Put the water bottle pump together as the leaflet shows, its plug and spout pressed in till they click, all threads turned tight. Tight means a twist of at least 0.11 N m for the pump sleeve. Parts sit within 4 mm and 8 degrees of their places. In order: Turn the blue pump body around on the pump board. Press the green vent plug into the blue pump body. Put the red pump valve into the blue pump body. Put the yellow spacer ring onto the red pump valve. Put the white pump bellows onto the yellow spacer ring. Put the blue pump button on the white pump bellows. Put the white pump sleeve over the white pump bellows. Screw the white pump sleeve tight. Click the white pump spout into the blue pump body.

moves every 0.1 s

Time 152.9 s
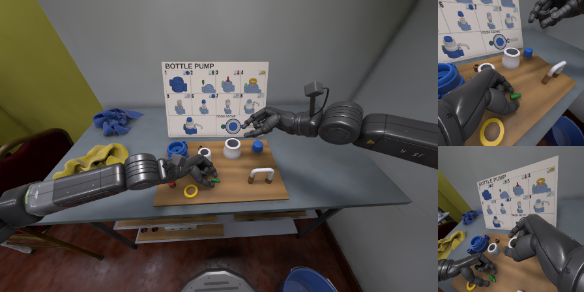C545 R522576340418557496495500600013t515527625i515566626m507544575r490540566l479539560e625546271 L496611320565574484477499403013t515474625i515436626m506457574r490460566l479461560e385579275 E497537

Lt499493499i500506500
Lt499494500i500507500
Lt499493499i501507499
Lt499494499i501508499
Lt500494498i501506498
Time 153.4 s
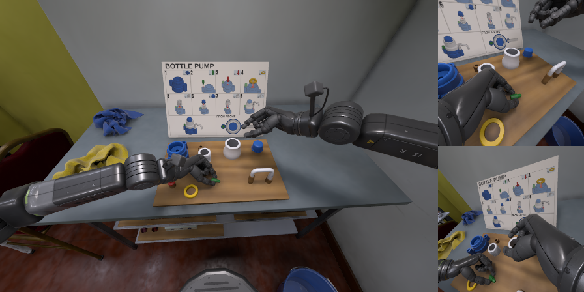C545 R522576341418557496495500600013t515527625i515566626m507544575r490540566l479539560e625546271 L496611320565574484477499403004t516468625i516442626m506457574r490460566l479461560e385579274 E497537

Lt500487496i502512496m500500497r500500497l500499498
Lt501481493i503517492l501500497
Lt501482494i503516494m500500497r500500497l501499497
Lt500485495i502514495m500500497r500500497l501499497
Lt500491497i502508497m500500497r500500497
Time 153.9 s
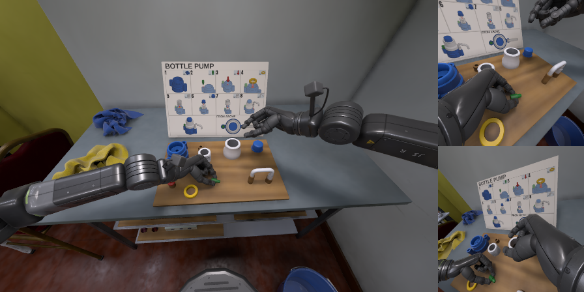C545 R522576340418557496495500600013t515527625i515566626m507544575r490540566l479539560e625546271 L496611320565574484477499403002t516467625i516443626m506457571r490460563l479460556e385579274 E497537

Li501508497m500500497r500500497l500500498
Lm500500497r500500497l500500498
Lm500500497l500500498
L500498499
L500490499t500491498m500500497r500499499l500499499
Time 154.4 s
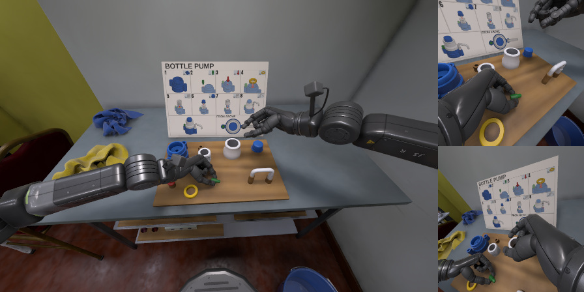C545 R522576340418557496495500600013t515527625i515566626m507544575r490540566l479539560e625546271 L496611320565574484477499403003t516468624i516443626m506456566r490460559l479460553e385579274 E497537

L500481500501500501500
L498473506503505507500
L498470512505510515500m500499499r499499499l500499499
L497471518507514521500t501490497i501509497
L497476519508515524500i501508497r500499499
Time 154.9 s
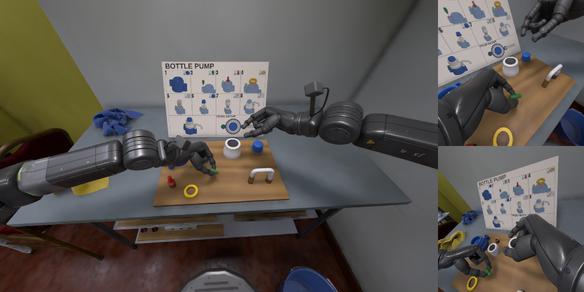C545 R522575340418557496495500600013t515527625i515566626m507544575r490540566l479539560e625546271 L495600324550585482467500406003t515468625i516443626m506455564r490459557l478458552e388568281 E497537

L496481519510516524500r500499499
L496482519512517524500t501491498e521467521
L496486518513517523500t501491497i502510497e520471517
L496487518515517522500t501491498i501509498r500499500e519474514
L496490516516517521500t501490497i501510497
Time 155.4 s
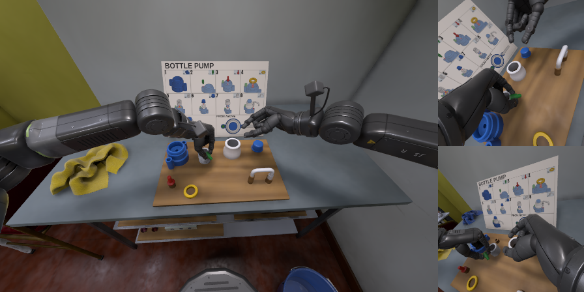C545 R522575340418557496495500600013t515527625i515566626m507544575r490540566l479539560e625546270 L491593334510599492442500419003t515467624i516443626m506455563r490458557l478458551e398553291 E497537

L495492516517516520500
L494493516519516519500t501491498i501509497
L494495517520516518500
L494497517520517517500
L493500517521517516500
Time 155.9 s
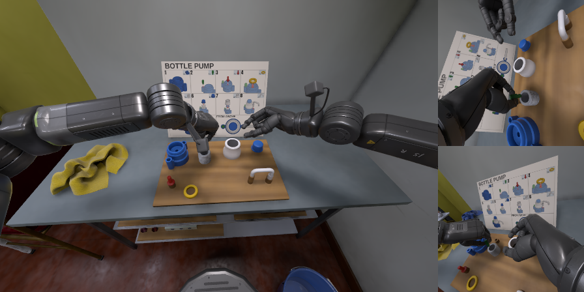C545 R522576340418557496495500600013t515527625i515566626m507544575r490540566l479539560e625546270 L488591344480595525422500438003t515468625i516443626m506455563r490457557l478458551e403547293 E497537

L492506517522517514500t502490497
L492512517523516513500e494506497
L492519514522515511500t501491497
L494523509520514509500
L496523504515511506500t501490497
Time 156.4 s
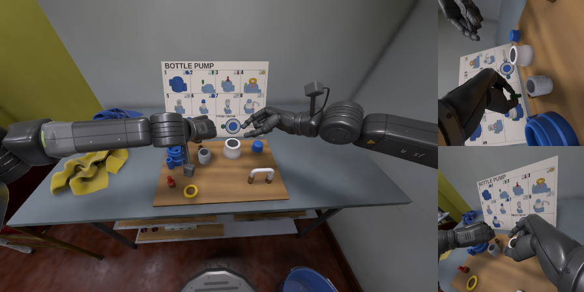C545 R522575340418557496495500600013t515527625i515566626m507544575r490540566l479539560e625546270 L484597353474574562408500461003t516467624i516443626m506455563r490457557l478458551e400551292 E497537

L498517501510507504500t501491497
L499508499505503502500t501491498
hold
hold
hold
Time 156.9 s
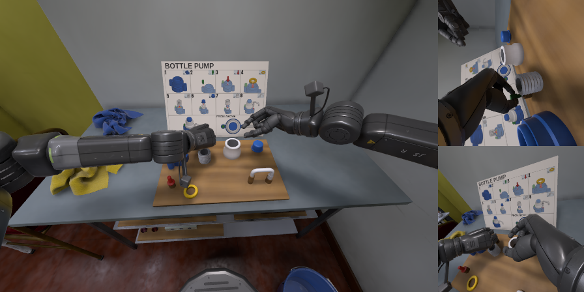C545 R522575340418557496495500600013t515527625i515566626m507544575r490540566l479539560e625546270 L484601354475567570406500467003t516468625i516443626m506455563r490457557l478458551e399555291 E497537

hold
hold
hold
L499498500
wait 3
L499501498
L499503498500500499500
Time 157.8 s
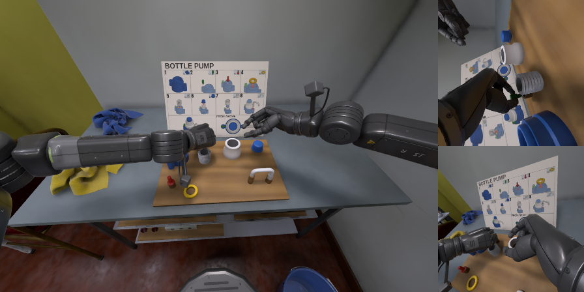C545 R522575340418557496495500600013t515527625i515566626m507544575r490540566l479539560e625546270 L484601354475567570406500467003t516468625i516443626m506455563r490457557l478458551e398555291 E497537

L499505498
L500505499
L500505499
L500505499
L499505499
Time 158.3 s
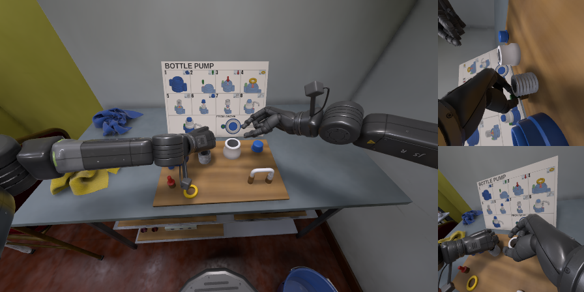C545 R522575340418557496495500600013t515527625i515566626m507544575r490540566l479539560e625546270 L484604354476567570406501467003t516468625i516443626m506455563r490457557l478458551e398557291 E497537

L499505499
L499504499
L499503499
hold
hold
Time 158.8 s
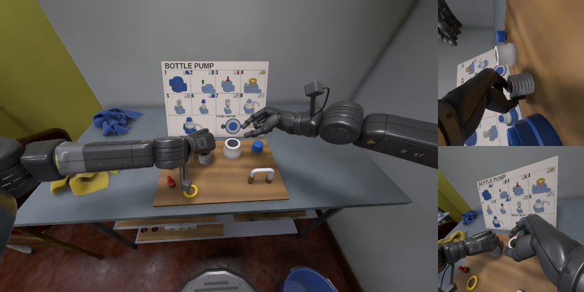C545 R522575340418557496495500600013t515527625i515566626m507544575r490540566l479539560e625546270 L484606354476567570406501467003t516468625i516443626m506455563r490457557l478458551e398559291 E497537

hold
Lt501495499i501504499
L500500499t501500500i500501500
Lt500501500i500499500
L500499499t500502500i500498500
L499497500t500502500i500498500
L499493500t500502500i499497500
L499484499t500507499i499491499m500500502r500501502l500502502
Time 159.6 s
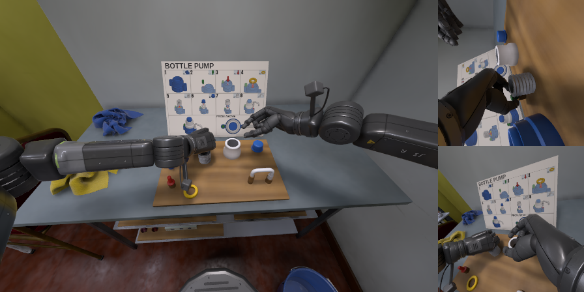C545 R522575340418557496495500600013t515527625i515566626m507544575r490540566l479539560e625546270 L484606354476567570406501467008t516471625i516440626m506455563r490457557l478458551e398559291 E497537

L499477499499500500500t500509499i499488499m500503504r500500504l500501503
L498478501489501497500t500506500m500501507r500501504l501502505e498474499
L497485503478502493500i500496500m500500504l500501503e498472498
L496491505470503490500m500499506r500500502e500484499
L496495505467503489500r500500502l500500502e503498502
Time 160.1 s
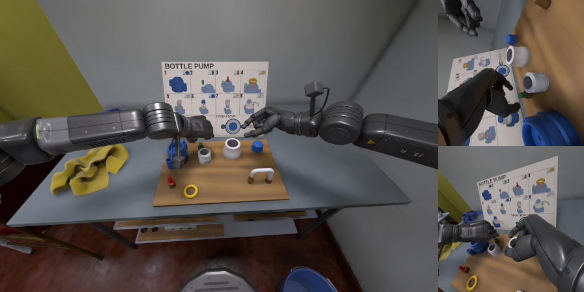C545 R522575340418557496495500600013t515527625i515566626m507544575r490540566l479539560e625546270 L483599355482583552405499469021t515478625i515429625m507457571r490458561l478460556e398549291 E497537

L496498505465503488500m500500502
L497499505466503489500m500500501r500500502
L498499504470503491500r500500502l501500502
L499500501477503493500
L500499500487502496500r500501501
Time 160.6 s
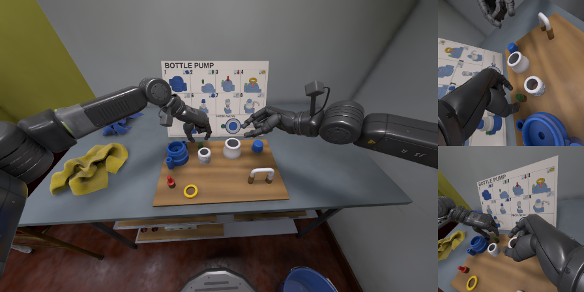C546 R522575340418557496495500600013t515527625i515566626m507544575r490540566l479539560e625546270 L483599355500600502403500474021t515478625i515429625m507457573r490458565l479461559e404553294 E497537

Lr500501501
hold
Lr500501501
hold
L499501499t500494500i500505500
L499504499500499500500
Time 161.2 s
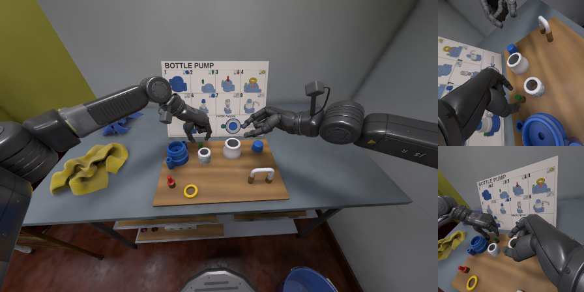C545 R522575340418557496495500600013t515527625i515566626m507544575r490540566l479539560e625546270 L483599355500600500403500474019t516477625i515430625m507457574r490460566l479461559e406554295 E497537

L500508499t500494500i500505500
L500510500t499494500i500505500
L500511500t499495500i500505500
L500510499t499495500i500505500
L500507499t500494500i500505500
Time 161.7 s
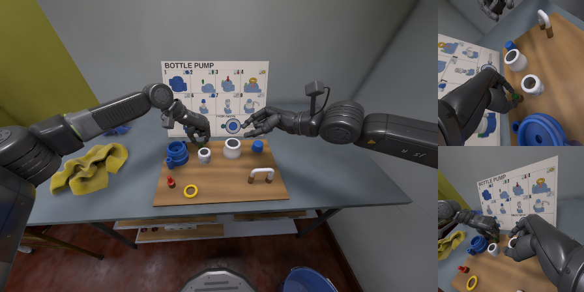C545 R522575340418557496495500600013t515527625i515566626m507544575r490540566l479539560e625546270 L483604355500600500404500473006t515468625i515438626m507457574r490460566l479461559e406557295 E497537

L499504499t501494500i501505500
L499502499t501499499i501506500
Lt501493497i501505498
Lt501484495i502513495m500500498r500500497l500500498
Lt502476491i503520491m500500497
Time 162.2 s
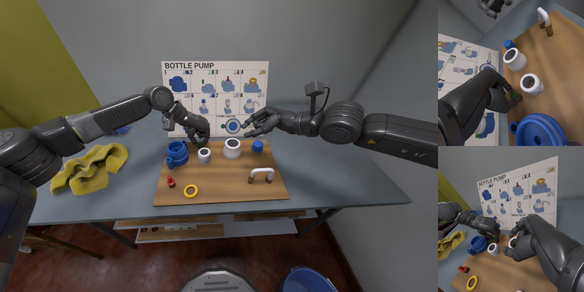C545 R522575340418557496495500600013t515527625i515566626m507544575r490540566l479539560e625546270 L483605355500600500404500473002t515466624i516441625m507457573r490460565l479461559e406557295 E497537

Lt503475491i504521491m500500497r500500497l501500497
R498499498t500499500i500501500 L499499499m500500497r500500497
R491501494500502499500t500493500i500507500 L500493499i503522491m500500497r500500497l501500498
R482503488499504498500t500491500i500509500 L500486498499501500500t506478492i496521490m500500497r500500497l500500498e502492501
R469506482499508497500 L498477499500506499500t511480493m500500497r500500497l500500498e503489502
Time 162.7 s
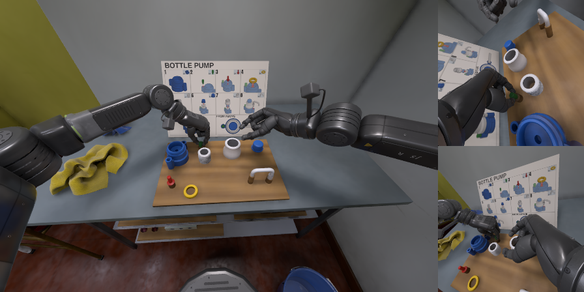C546 R520576339419558497497500600019t515523625i515570626m507544575r490540566l479539560e624546271 L483604355500600500404500474000t508462623i519441626m507456569r490460561l479460555e406556295 E497537

R459507481499512497500 L493474500500512499500t513478491m500500497l500500498
R451508482499516496500 L485476500500520500500t510479492i504519492m500500497r500499497l500499498
R446507485499519496500 L477480500500527500500t505485495i502512496m500500497l500499498
R444507487499521495500e429498560 L471487500500531500500t501489497i501510497m500499498l500499498
R443508490499523495500e415495558 L469494499500531500500t500488496i500512495r499499499
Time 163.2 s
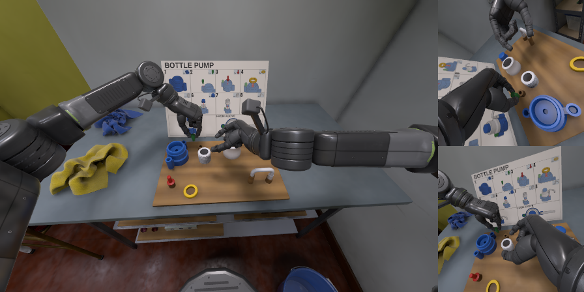C546 R496580331425564517523502597027t515518625i515575626m507544575r490540566l479539560e605548293 L476594355500600500400500508002t518465625i516440626m507456564r491459557l479459552e409554297 E497537

R445509493499522495500e405493547 L473501499500524500500t500486495i502515494m500499499l500499499
R445511495499521495500 L480506498500517500500t500483494i502517494r499498499
R447512499499519495500 L489505498500509501500t500482493i502518493
R450515503499517495500 Li503518493
R462515507499513497500 L500499499t501481493
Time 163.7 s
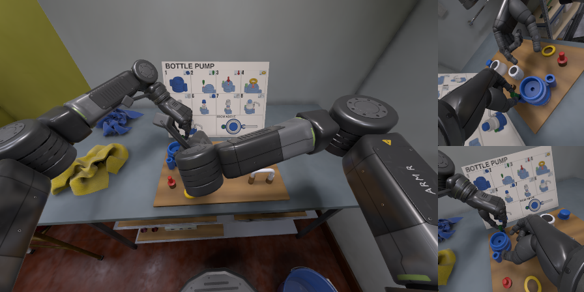C545 R471587332439570539554501584027t515518625i515575626m507544575r490540566l479539560e562548309 L467596355500600500406500534002t517464624i516441625m507455563r490457556l478458551e413555298 E497537

R475514509499508498500 Li504519492
R489509507500504499500 L501499499500500500500i504520492
R497504503 Lt500480493
L502498499i502521491
Lt502480492
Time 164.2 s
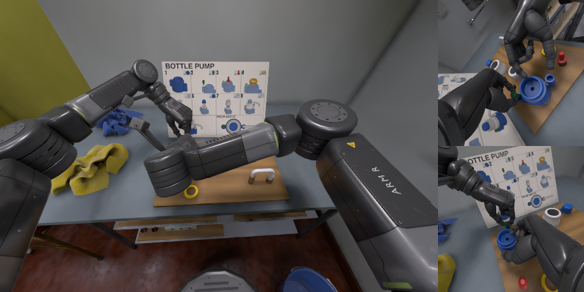C545 R464591335444571543561500579027t515518625i515575626m507544575r490540566l479539560e551550309 L467596355500600500406500534001t515464624i520441626m507455563r490457556l478458551e413555298 E497537

Lt504479492i500522490
Lt507479492i498522490
Lt509479492
L502499499t510478492i502522491
Lt507479492i504519492
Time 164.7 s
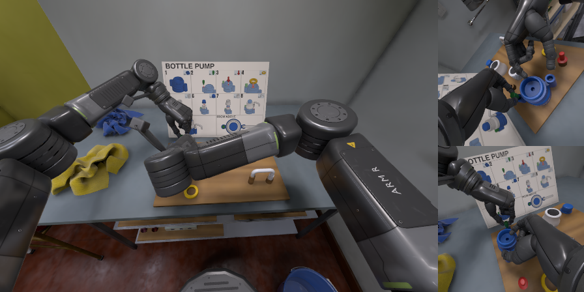C545 R464591335444571543561500580027t515518625i515575626m507544575r490540566l479539560e551550309 L467595356500600500406500534002t516465625i516441625m507455563r490457556l478458551e413555299 E497537

Lt503486496i502512496
Lt500490497i501510497
Lt499489496i500511496
Lt499488496
Rt500507500i500494500 L501499499502500500500i502513496
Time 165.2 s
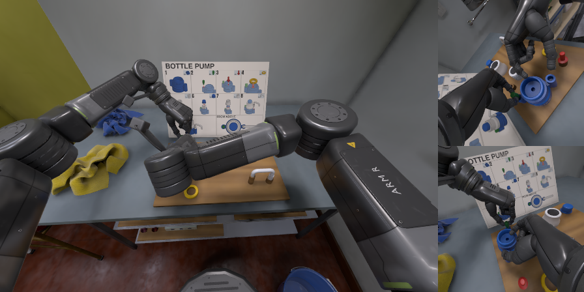C545 R464591335444571543561500580027t515518625i515575626m507544575r490540566l479539560e551550309 L468595356500600500406500534002t518465625i516441625m507455563r490457556l478458551e414555299 E497537

R500499500 L501499500505500500500t500487496
R499500501t500507500i500494500 L501499501506500500500
R497501502t500506500i500493500 L500499500t500486496i502514495
R497503503499500501500t500505500i500493500 L500501500i502515495
R496505504t500505500i500493500 L501503499t500486495
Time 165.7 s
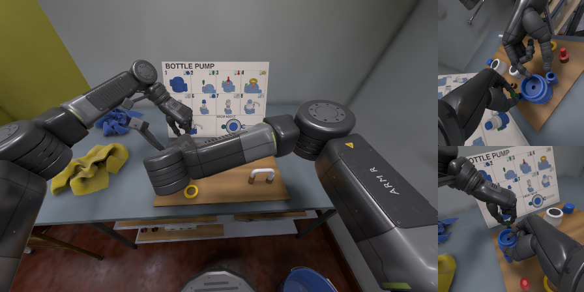C545 R463592336444571543561500580012t515528625i515565626m507544575r490540566l479539560e550551310 L468596356500600505406499534002t517465625i516441626m507455563r490457556l478458551e411555298 E497537

R497506503t500505500i500493500 L501504499t500485495i503516494
R498507502t500506500i501493500 L501504499
R499506501t500506500 L501504499t500484495
R500504500t500502499i501497499 L501504499t500484494i503517493
Rt500507498i501492498m500500499r500500499l500501499 L501503499t500483494
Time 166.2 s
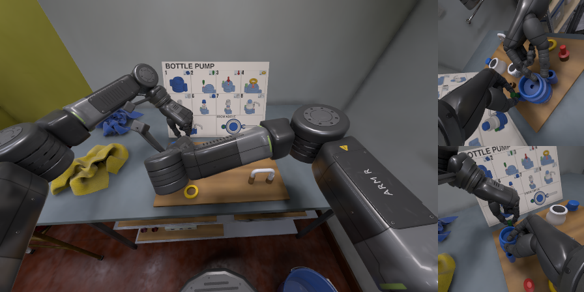C545 R462595337444571542561501580000t515536625i516556626m507544575r490540566l479539560e549553309 L468598356501600505406499534002t517465625i516441626m507455563r490457556l478458551e411556298 E497537

Rt500502500i500499500m500499500l500501500 Lt501481493i503519492
Lt501479492i503521491
Lt501477491i503523490
Rr500500501
Lt502474489i502526488
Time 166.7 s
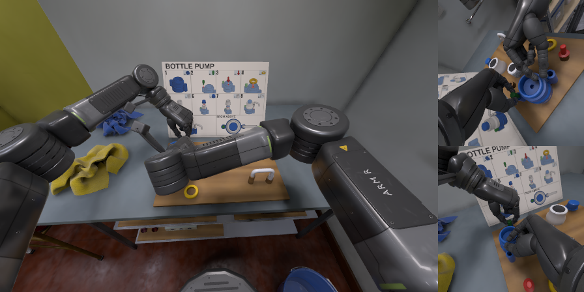C545 R462596337444571542561501580000t515538625i516555626m507543575r490540566l479539559e549553310 L468598357501600505406499534001t515465624i518441625m507455563r490457556l478458551e411557298 E497537

R501501499 Lt505462480i506537478m500500501
R501503499 L500502499t506459477i507540475
R501505499 L500503499i508540475
R501504499 L501504499i508540474m500500499
R501504499 L501506499
